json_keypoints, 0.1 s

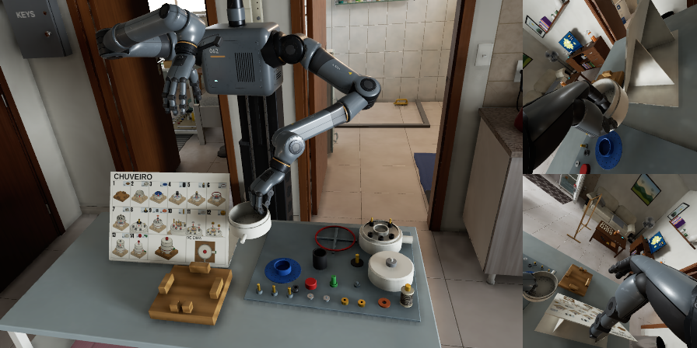R 505 24 1351, 0 0 -100, 100 0 0, 96, tips 17 -13 122, 29 106 123, 6 107 125, -18 107 121. L 500 221 1011, 2 -2 -100, -81 59 -2, 1, tips 16 -39 123, 24 -58 125, 6 -54 124, -13 -56 121. Camera 1480 639 1717, -81 -34 -48, -34 94 -8
{"right": {"points": [504.7, 24.4, 1471.4, 446.8, 24.2, 1351.3, 562.8, 24.2, 1351.4], "thumb": [16.9, -12.6, 122.0], "index": [29.1, 105.9, 123.5], "middle": [5.6, 106.9, 124.6], "ring": [-18.0, 106.8, 121.1]}, "left": {"points": [497.7, 222.7, 1131.2, 491.5, 227.0, 1011.0, 508.3, 214.7, 1011.5], "thumb": [16.0, -38.6, 123.3], "index": [24.5, -57.8, 124.8], "middle": [5.6, -54.0, 123.9], "ring": [-13.4, -56.3, 120.6]}}

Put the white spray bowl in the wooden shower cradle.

{"right": {"points": [505.1, 24.0, 1471.3, 447.0, 24.0, 1351.3, 563.0, 24.0, 1351.2]}, "left": {"points": [542.1, 197.6, 1127.9, 538.3, 200.8, 1007.6, 554.5, 189.1, 1008.5], "thumb": [24.9, -83.6, 95.3], "index": [22.5, -29.7, 109.8], "middle": [5.6, -42.0, 117.0], "ring": [-12.4, -48.5, 117.0]}}
